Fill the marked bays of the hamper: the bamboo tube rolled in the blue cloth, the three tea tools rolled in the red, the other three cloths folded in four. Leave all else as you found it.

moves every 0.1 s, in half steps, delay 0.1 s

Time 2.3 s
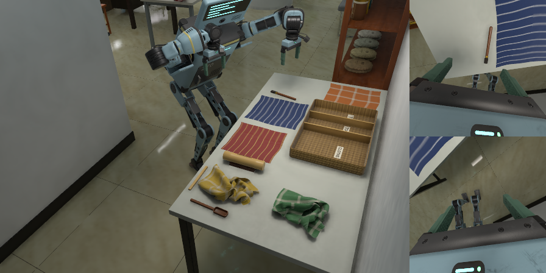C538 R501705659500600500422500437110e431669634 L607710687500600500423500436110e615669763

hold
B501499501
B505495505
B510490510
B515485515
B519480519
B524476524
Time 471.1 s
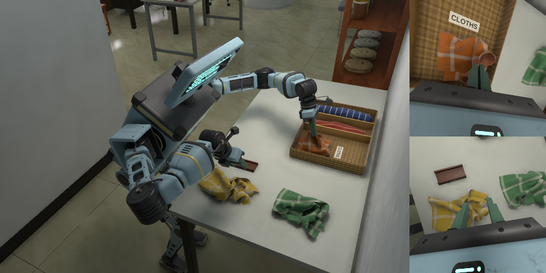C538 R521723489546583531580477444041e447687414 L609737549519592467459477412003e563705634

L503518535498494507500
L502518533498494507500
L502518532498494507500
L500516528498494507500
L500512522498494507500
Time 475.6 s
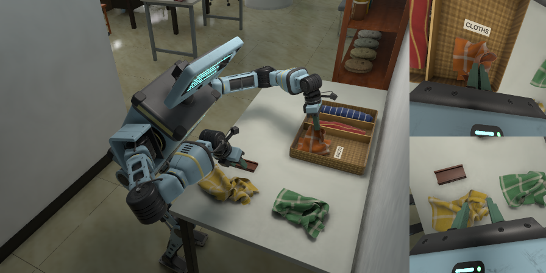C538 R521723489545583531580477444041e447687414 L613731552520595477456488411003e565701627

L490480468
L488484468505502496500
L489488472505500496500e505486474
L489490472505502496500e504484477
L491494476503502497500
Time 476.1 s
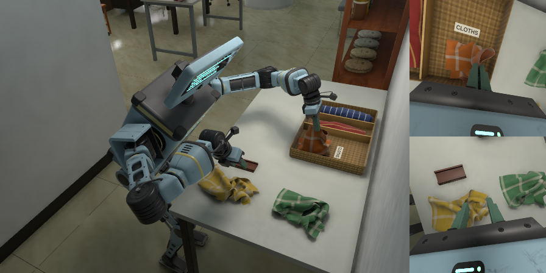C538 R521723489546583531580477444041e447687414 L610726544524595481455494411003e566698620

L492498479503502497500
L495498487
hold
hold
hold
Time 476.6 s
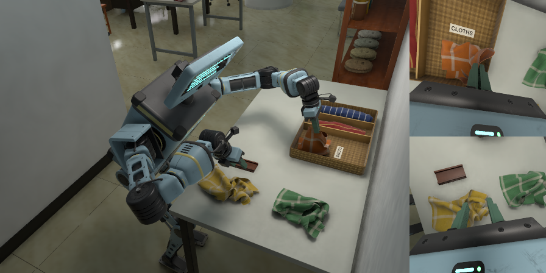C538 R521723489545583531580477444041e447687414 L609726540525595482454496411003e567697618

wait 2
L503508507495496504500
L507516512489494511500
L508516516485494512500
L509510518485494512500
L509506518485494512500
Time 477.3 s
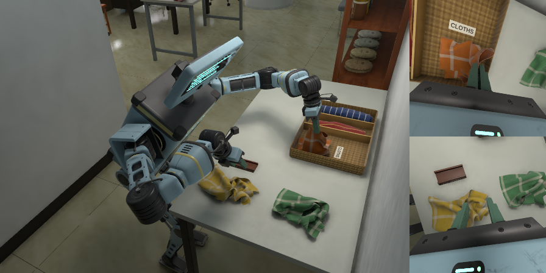C538 R521723489545583531580477444041e447687414 L610728543520595476458486410003e566700623

L509504518485494512500
L509508518485494512500
L508508516485492512500
L508510516486492514500
L508508514484494513500
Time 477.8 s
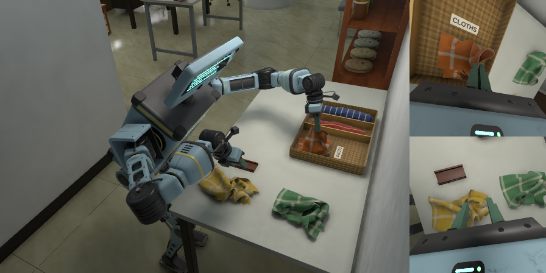C538 R521723490545583531580477444041e447687414 L612730547511593464466469411003e565704628

L508510516485494512500
L508510516485494512500
L508512514485494512500
L508512514485494512500
L507512512485494512500
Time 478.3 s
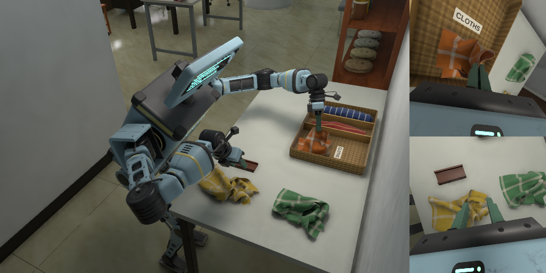C538 R521723489545583531580477444041e447687414 L615733551502588452476454415003e563708633

L508514514485494512500
L505516513486494514500
L505514513486494514500
L506514510485492512500
L506514510485492512500e491510516
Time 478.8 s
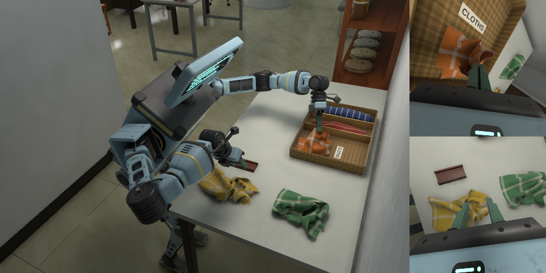C538 R521723489545583531580477444041e447687414 L616736555495580441487441421003e561712636

L504516511485494512500
L504516511485494512500
L505518509485494512500
L505516507485494512500
L504510505
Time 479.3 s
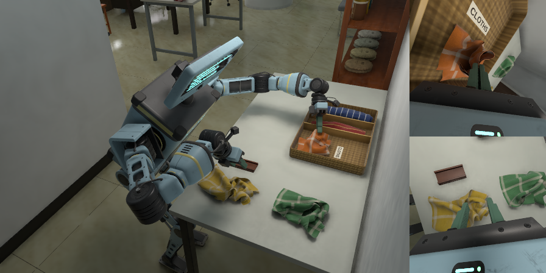C538 R521723489545583531580477444041e447687414 L618741557491571430499430429003e560716639

L501504502
hold
L500500500500500500500
hold
L498500501
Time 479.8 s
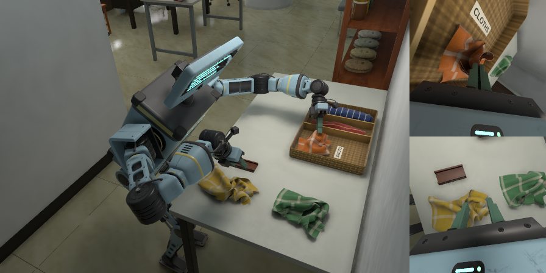C538 R521723489546583531580477444041e447687414 L618742558490569428502428431003e560716639

L485496506503500490500
L473492513504498481500
L466492517504498477500
L465494516505500479500
L473498513507502480500
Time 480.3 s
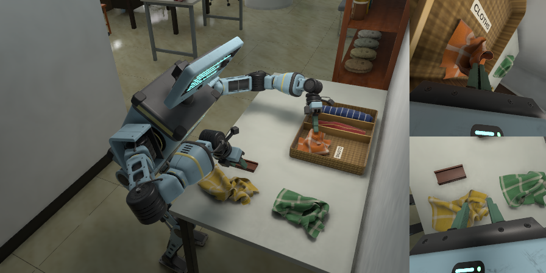C538 R521723490545583531580477444041e447687414 L612740561500571430493430429003e554715650

L481502512508504482500
L484504513509504484500
L484504513509504484500
L484504513509506484500
L485506510509506484500
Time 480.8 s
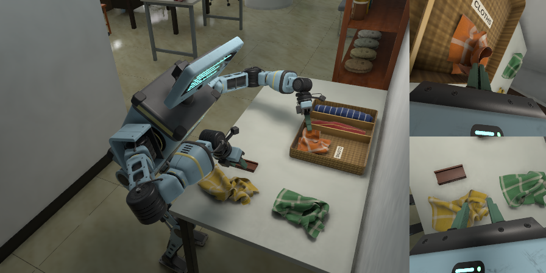C538 R521723489545583531580477444041e447687414 L607741564510576435479438424003e550713656

L492512507508506486500
L498516507508508488500
L502518506511510489500
L501518504511510489500
L501518504510510487500
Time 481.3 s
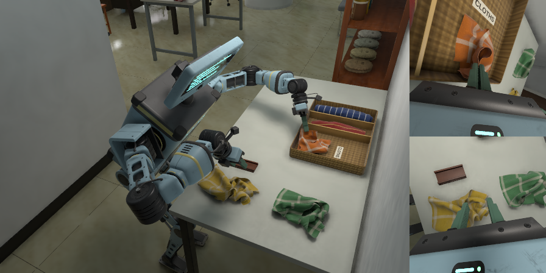C538 R521723489545583531580477444041e447687414 L606745566515579441467448422003e549713657

L503518503510510487500
L511514500508506493500
L518510497e510498487
L525506497504500499500
L525506497
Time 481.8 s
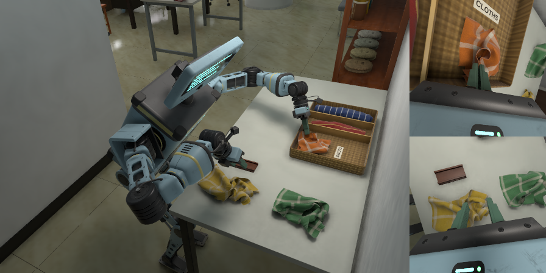C538 R521723489546583531580477444041e447687414 L609748566517582445459455421003e551713655

L524506495504500499500
L522506496
L522506496
L522504496501498497500
L523504493
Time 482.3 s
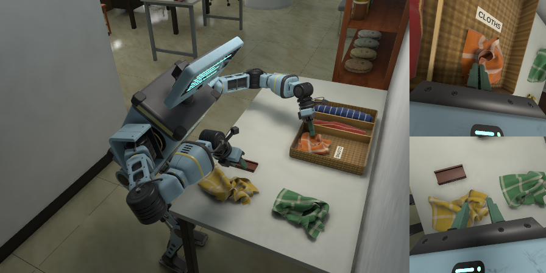C538 R521723489545583531580477444041e447687414 L615750565518583447458457420003e554715650

L523504493502500499500
L521504494
L520504496502500499500
L514502497
hold
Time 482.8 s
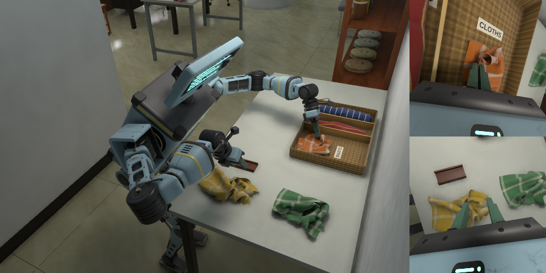C538 R521723489545583531580477444041e447687414 L620751563519584448458459419003e556716646

L500500500
hold
hold
L504504500498500501500
L510506498496500501500
L512506498496500501500
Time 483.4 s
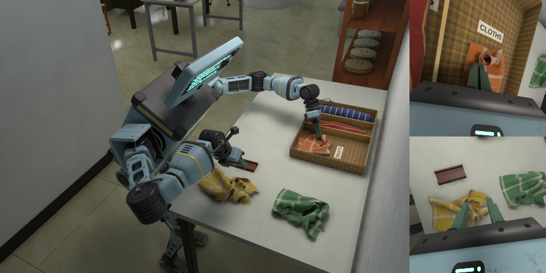C538 R521723489545583531580477444041e447687414 L622752563518583447458458419003e556716645

L512504498496500501506
L508502499
L504500500498500501506
L501498504
L501498504500500500507
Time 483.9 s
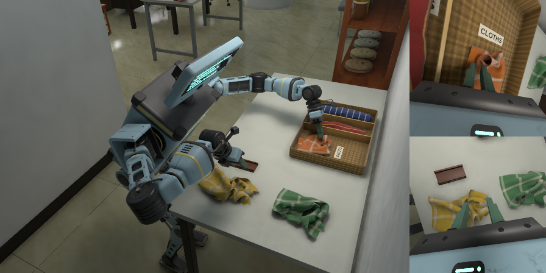C538 R521723489545583531580477444041e447687414 L623752563517582445459456420013e557717644

L501498504
L501496504
L501490508
L499484513
L498482516
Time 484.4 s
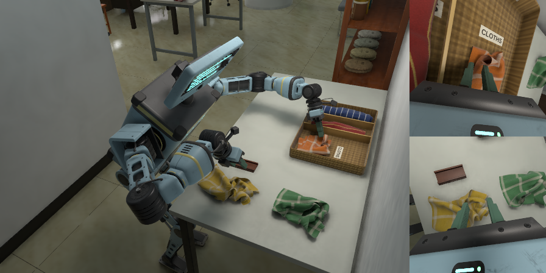C538 R521723489545583531580477444041e447687414 L624750565517582446459456420020e556716645

L496480519500500500503
L495470521
L495462526
L495458526
L495458526500500500503
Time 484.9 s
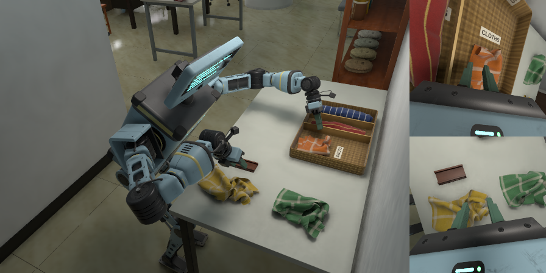C538 R521723489545583531580477444041e447687414 L623742571518582446459456420023e555713649

L486460520504500499500
L476464516507500497500e490478519
L466462513507500497500e487476522
L458460512507500497504
L446458510507500495500
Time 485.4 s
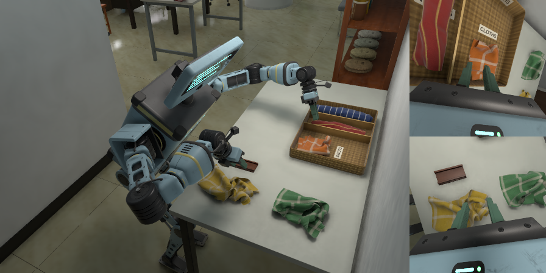C538 R521723489546583531580477444041e447687414 L615731576520584450458461418030e552707655

L434458506507500495500
L428458502507500497500
L429462500507500497504
L435468497507502497500
L440474495507502497500
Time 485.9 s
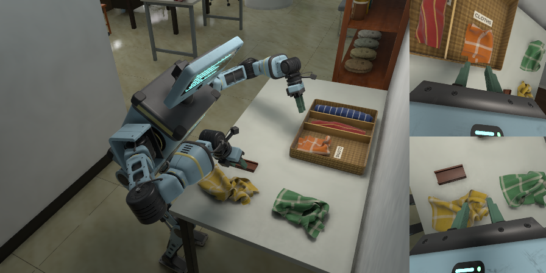C538 R521723489545583531580477444041e447687414 L597721576523587456456469416034e547703661

L447478495507500497500
L457484495507500497500
L475492497
L493498498503500501503
hold
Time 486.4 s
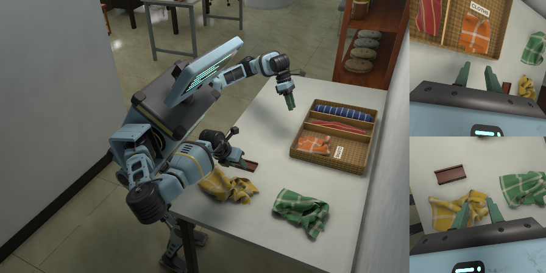C538 R521723489545583531580477444041e447687414 L588717576525588460456474414037e547702661

hold
hold
hold
R497500486504498500497 L500500500
R491502471507496502500
R489504459509496501500
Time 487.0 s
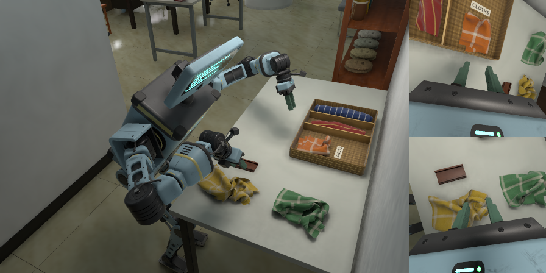C538 R520723487545583534581479445038e443689413 L589717576525588461456474414037e547702661

R487506456509496501500
R487512451510496503500
R486518447508496503497
R487526445507498502500
R488532447509498501500
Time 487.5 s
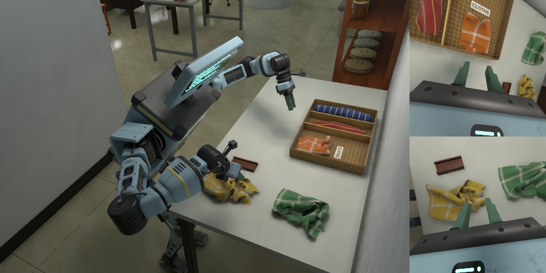C538 R517727473542581542583485446035e429696410 L589717576525588461456474414037e547702661

R489538450509496501500
R492542456507496502497
R494542464507496502500
R497538469508496503500
R499534475508496503500
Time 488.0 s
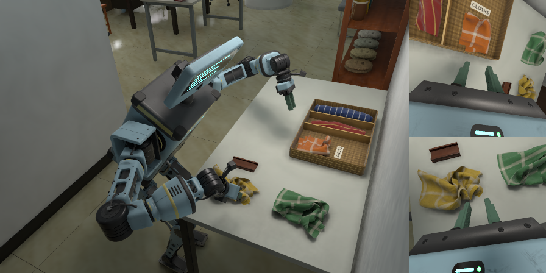C538 R515738462539578549585490448032e421701410 L589717576525588461456474414037e547702661

R499532481507496502500
R499518492504498500500
R499506498
R500500500
hold
R501500502
R508502510497500503500e519490499
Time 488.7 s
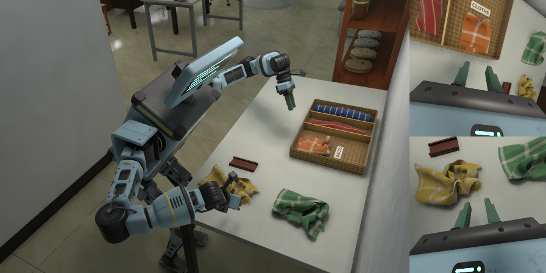C538 R514742460537576553586493449032e420703410 L589717576525588461456474414037e547702661

R514504520496498506500
R521508526494498507500
R522514530492498507503
R524520534492498507500
R525528536492498507500
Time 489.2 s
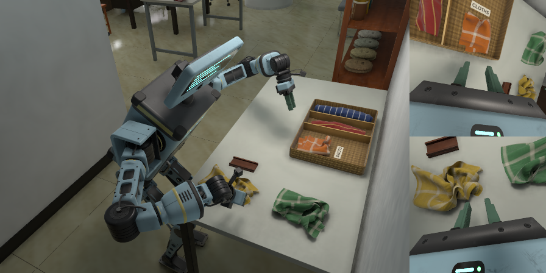C538 R519744466532581549587495451035e431702410 L589717576525588461456474414037e547702661

R525534536492498507500
R521536533494498507504
R515536528494498507500
R513534523492498507500e539500506
R511530517492498507500e538496509 Le498496505
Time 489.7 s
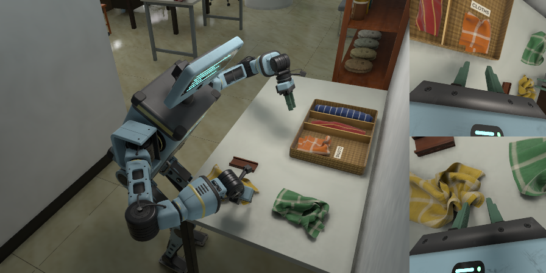C538 R524753475526586545588498453039e445704412 L589717576525588461456474414037e547702661

R508526514494498507500
R503516507
R501506502499500503500
hold
hold
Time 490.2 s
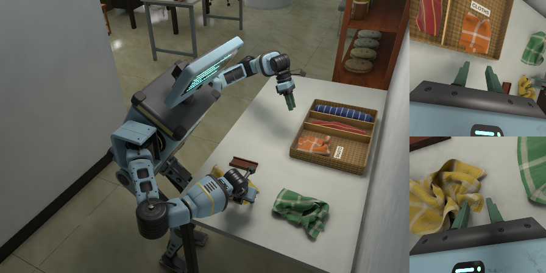C538 R526758477521588542589500454039e449704413 L589717576525588461456474414037e547701661

R500500500500500500491
hold
hold
hold
R500500500500500500490
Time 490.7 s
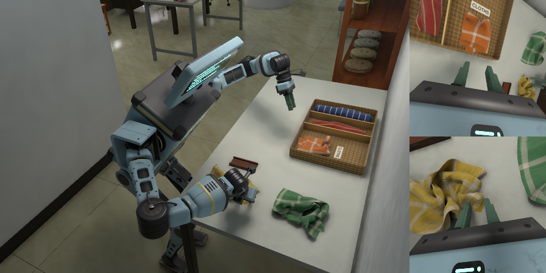C538 R526758477521588542589500454030e449704413 L589717576525588461456474414037e547701661

hold
R500500500500500500490
hold
hold
hold
R500500500500500500495
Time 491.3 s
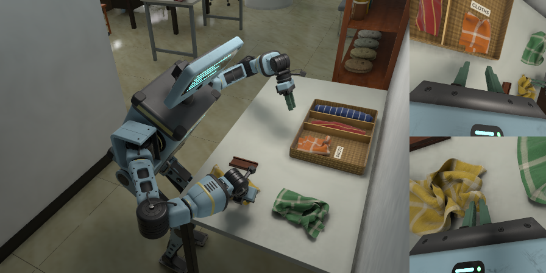C538 R526758477521588542589500454009e449704413 L589717576525588461456474414037e547701661

R500500500500500500495
hold
hold
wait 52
R500486500503500497500 L493498494494510496500
R500472500505500496500 L487496488491518493500
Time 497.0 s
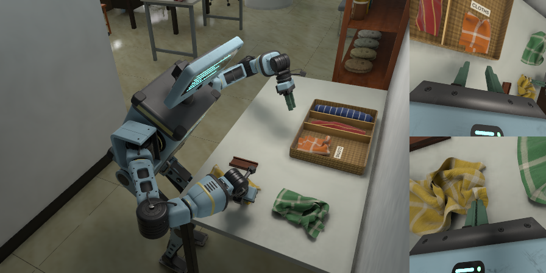C538 R526757477522588542589500454002e448704413 L588717575525588459453473416037e546702662

R500464500506500498500 L483496485488520492500
R500464500506500498500 L485496484488520492500
R500464500507500497500 L485498484488520492500
R500462500507500497500 L483498483489520494500
R501458502507500495500 L482496481489520494500
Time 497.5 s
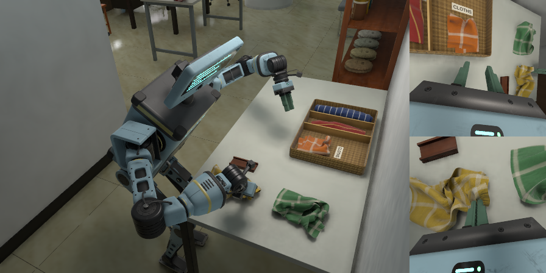C538 R526747477524585547589500454002e446702412 L584716571522581445437469429037e542702666

R501456502507500495500 L482496481490522491500
R503454501506500498500e496480500 L479496480490522491500
R503450501506500498500 L477496479488520492500
R501446502507498497500 L478496476489520494500
R501446502507500497500 L475496475489520494500
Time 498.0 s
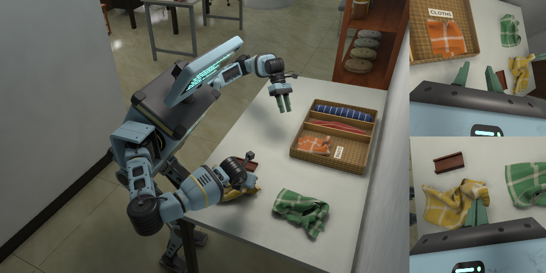C538 R526734477527581552589500454002e444698412 L578715565516573434422468446037e540702668

R503442501507500495500 L475496473488520492500
R503438503505500496500 L475496473488520492500
R503436503506500498500e503478501 L474496472489520494500
R503436503507500497500e503476503 L471498470489520494500
R503434503507500497500e506478504 L471498470488520492500
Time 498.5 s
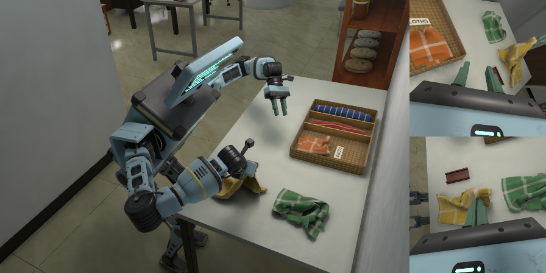C538 R527718478530577557589500454002e444693412 L571714558507565424412469465037e540704667

R503432503507498495500e508478505 L471496469488522492500
R503432503507500495500 L471498469490522491500
R503434503506500498500 L472498468491520493500
R506434504506500498500 L472496468489520494500
R506436504507500497500 L473498470488520492503
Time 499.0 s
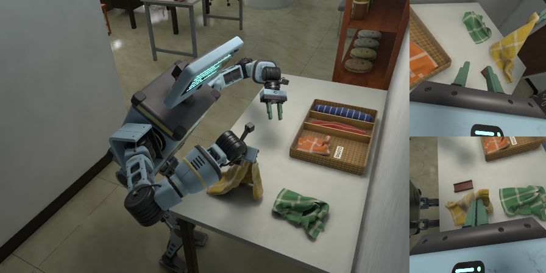C538 R528700479531573561589500454002e447688414 L563713549497557418405473485037e543706665

R503436503507500495500e507478506 L474500472488520492500
R503438503507500495500e505474507 L474500472488520492500
R506440504507500497500 L474498472489520494500
R506444504506500498500 L477500473489520494500e514508482
R503448503505500496500 L479500474488520492500
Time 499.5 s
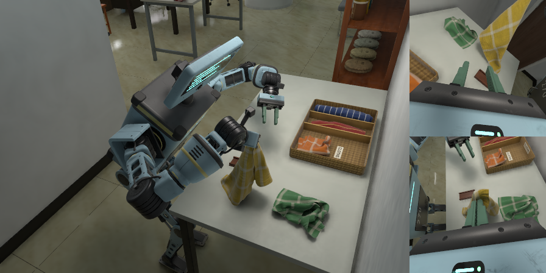C538 R530684479534568565589500454002e449682416 L556713542485548414402480506040e547709661

R503450503507500495500 L478500476488520492500
R505452502507500497500 L479500478489522494500
R505454502507500497500 L483500479490520491500
R505458502507500497500 L484500481490520491500
R503460501507500495500 L484500481489520494500
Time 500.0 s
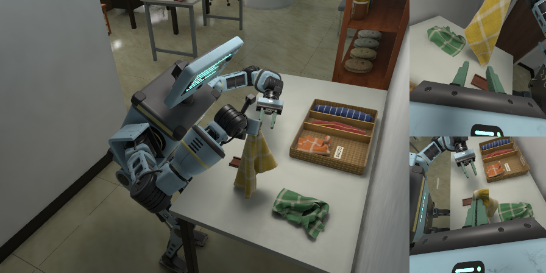C538 R531671480536563569589500454002e452679417 L551713536472541413404489526040e550714655

R503462501505500496500e505484507 L485502482489520494500
R505466502505500496500e505486507 L485502482488520492500
R505466502507500497500e507490506 L485500484488520492500
R503468501507500497500e504490505 L490500485491520493500
R503480501 L494500490494512496500
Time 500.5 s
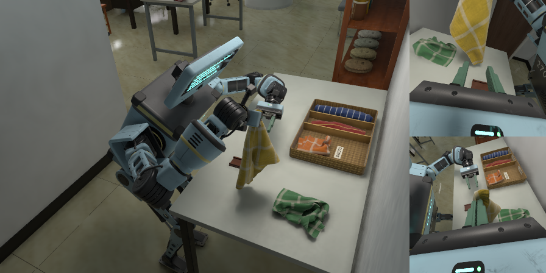C538 R532661480538558572589500454002e453675419 L547713531458535416410499544040e554720648

L496500495497504499500
hold
hold
hold
hold
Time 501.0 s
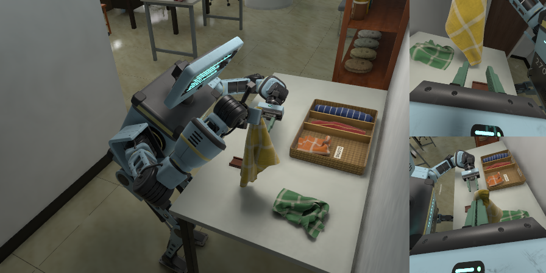C538 R532661480538557573589500454002e453675419 L547713531457534417411500546040e554721647

hold
hold
hold
hold
hold
